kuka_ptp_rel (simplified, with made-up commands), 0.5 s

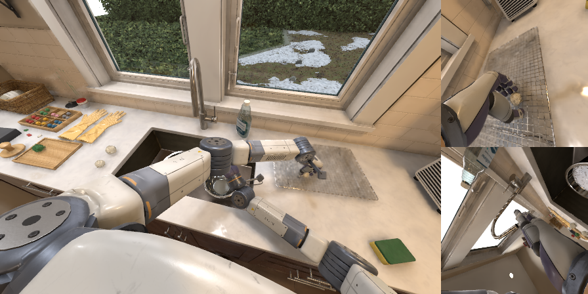R joints 34 9 -79 83 -113 -38 -35, 500 169 1128, 30 36 88, 56 68 -47, 29, tips 56 104 74, 27 143 97, 4 153 102, -18 144 98, -40 121 88. L joints 66 -10 -84 47 60 -44 9, 610 -202 952, 0 0 -100, -62 78 0, 45, tips 15 -17 125, 21 -77 126, 4 -77 126, -13 -77 122, -27 -79 109. Torso joints 838. Base. Head 22 48. Camera 123 30 1548, 62 25 -74, 38 -93 0

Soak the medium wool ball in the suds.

R: PTP_REL {A1 -0.01, A2 -0.09, A3 0.00, A4 -0.07, A5 0.00, A6 0.02, A7 -0.05}
R: GRIP(29.6)
L: PTP_REL {A1 6.39, A2 5.54, A3 -2.05, A4 11.72, A5 2.09, A6 -4.90, A7 7.56}
L: GRIP(56.6)
L: SET_thumb({thumb_x 0.1, thumb_y 6.4, thumb_z -0.2})
L: SET_index({index_x 0.0, index_y -5.9, index_z 0.0})
L: SET_middle({middle_x 0.0, middle_y -5.9, middle_z 0.0})
L: SET_ring({ring_x 0.0, ring_y -5.9, ring_z 0.0})
L: SET_little({little_x -0.1, little_y -6.2, little_z 0.1})
